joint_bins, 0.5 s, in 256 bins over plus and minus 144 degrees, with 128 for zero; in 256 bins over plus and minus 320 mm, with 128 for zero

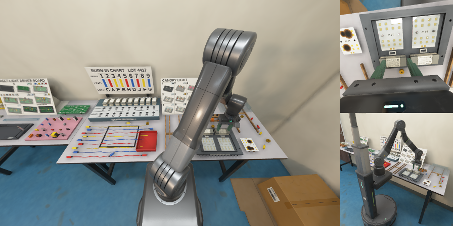R joints 41 39 94 -1 47 -40, 367 -355 106, -1 -1 -100, 0 100 -1, 59. Torso joints 465. Base. Head 0 45. Camera -87 -2 709, 71 0 -71, 0 -100 0

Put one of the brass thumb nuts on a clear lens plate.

123 132 122 129 130 133 83 128 128 128 128 128 128
